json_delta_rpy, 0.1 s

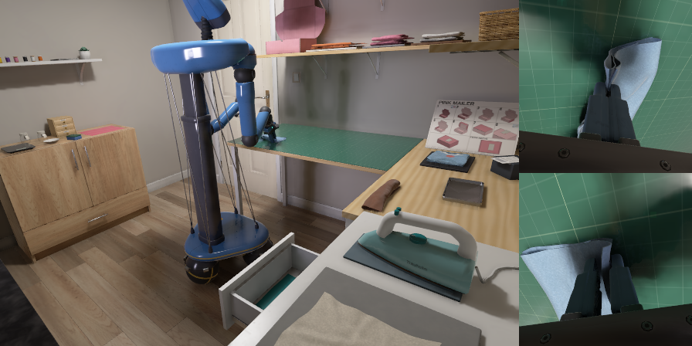R 445 -106 817, 33 -2 -94, -94 5 -33, 15. L 448 87 876, 30 -17 -94, 95 0 31, 3. Base. Camera -1195 -1413 1380, 70 62 -36, 65 -76 -6

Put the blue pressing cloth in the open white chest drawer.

{"left": {"grip": 0.00}}
